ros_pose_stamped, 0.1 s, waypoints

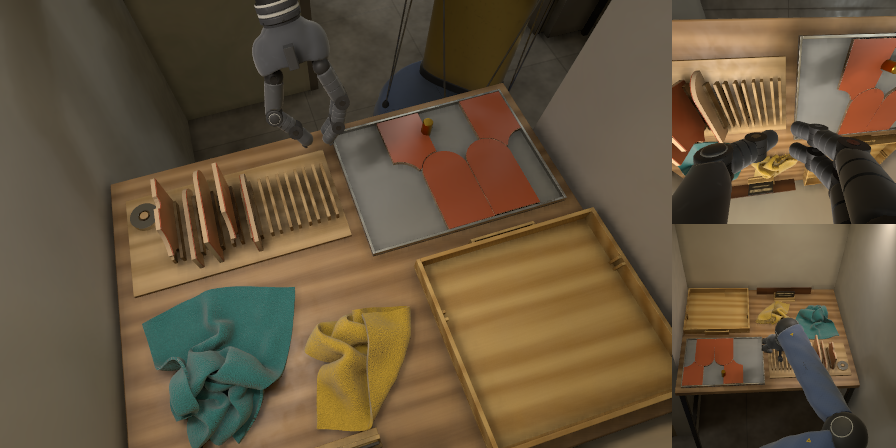R 835 -8 153, 23 39 -89, -68 72 14, 15, tips 0 -19 176, 15 18 178, -15 18 178. Base. Camera 1184 265 711, -36 -25 -90, -52 85 -3
pose: {position: {x: 0.8348, y: -0.0076, z: 0.1527}, orientation: {x: -0.347, y: 0.908, z: 0.145, w: 0.183}}
gripper: {position: 0.0147}
thumb: {thumb_x: 0.0000, thumb_y: -0.0193, thumb_z: 0.1764}
index: {index_x: 0.0152, index_y: 0.0178, index_z: 0.1781}
middle: {middle_x: -0.0152, middle_y: 0.0180, middle_z: 0.1778}
base: {forward: 0.0000, left: 0.0000, turn_left: 0.000}

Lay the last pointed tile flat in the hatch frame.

pose: {position: {x: 0.8959, y: -0.0511, z: 0.1519}, orientation: {x: -0.374, y: 0.902, z: 0.085, w: 0.198}}
thumb: {thumb_x: 0.0000, thumb_y: -0.0192, thumb_z: 0.1760}
index: {index_x: 0.0152, index_y: 0.0176, index_z: 0.1779}
middle: {middle_x: -0.0152, middle_y: 0.0183, middle_z: 0.1780}
base: {forward: 0.0000, left: 0.0000, turn_left: 0.001}
